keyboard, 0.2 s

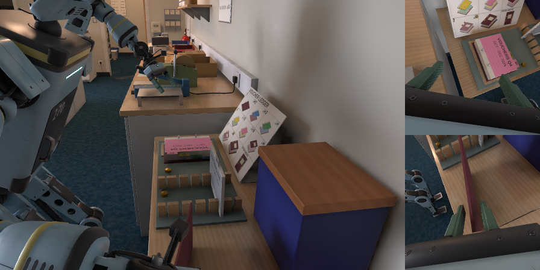R -49 465 373, 9 70 71, 99 0 -12, 30. L -162 326 1274, 60 76 -25, -38 0 -92, 110. Base. Camera 591, 0 41 91, 100 -1 0

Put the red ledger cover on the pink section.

R> r1 s1 x30
